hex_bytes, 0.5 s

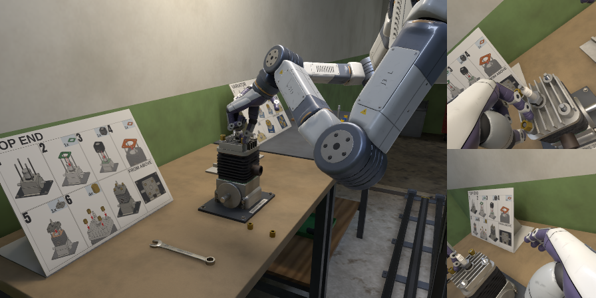R 101 217 1153, -15 57 -81, -98 0 19, 96, tips 15 -20 119, 21 114 120, 4 115 121, -13 115 118, -28 112 97. L 52 256 940, 0 100 0, 90 0 -43, 0, tips 3 -37 124, 27 -56 125, 7 -45 71, -10 -41 62, -22 -41 56. Base. Camera 469, 0 29 96, 100 0 0

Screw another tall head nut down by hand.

800800800800800800000800800800800800800800800800800800800800800800800800800800800800FFF8977D37F877E8297F6800800800800800800800800800800800800
